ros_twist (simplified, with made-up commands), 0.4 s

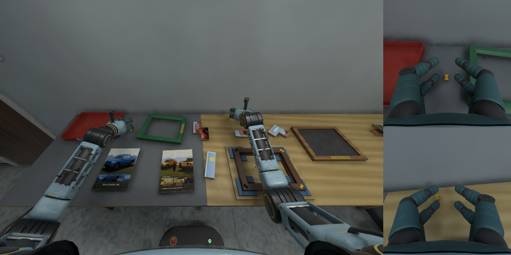R 701 -271 92, 84 -8 -54, -9 -100 0, 29, tips 19 -23 131, 19 22 131, -19 22 131, -19 -23 131. L 620 361 91, 86 2 -51, 3 -100 0, 29, tips 19 22 131, 19 -23 131, -19 -23 131, -19 23 131. Base. Head 0 48. Camera 133 1 592, 67 0 -74, 0 -100 0

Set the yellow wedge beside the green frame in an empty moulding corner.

right_twist: {linear: {x: 0.039, y: 0.032, z: -0.003}, angular: {x: 0.01, y: 0.00, z: 0.12}}
right_gripper: {position: 0.029}
right_thumb: {thumb_x: 0.000, thumb_y: 0.000, thumb_z: 0.000}
right_index: {index_x: 0.000, index_y: 0.000, index_z: 0.000}
right_middle: {middle_x: 0.000, middle_y: 0.000, middle_z: 0.000}
right_ring: {ring_x: 0.000, ring_y: 0.000, ring_z: 0.000}
left_twist: {linear: {x: 0.000, y: 0.000, z: 0.000}, angular: {x: 0.00, y: 0.00, z: 0.00}}
left_gripper: {position: 0.029}
left_thumb: {thumb_x: 0.000, thumb_y: 0.000, thumb_z: 0.000}
left_index: {index_x: 0.000, index_y: 0.000, index_z: 0.000}
left_middle: {middle_x: 0.000, middle_y: 0.000, middle_z: 0.000}
left_ring: {ring_x: 0.000, ring_y: 0.000, ring_z: 0.000}
cmd_vel: {linear: {x: 0.000, y: 0.000}, angular: {z: 0.000}}
head: {pan: 0.00, tilt: 0.00}
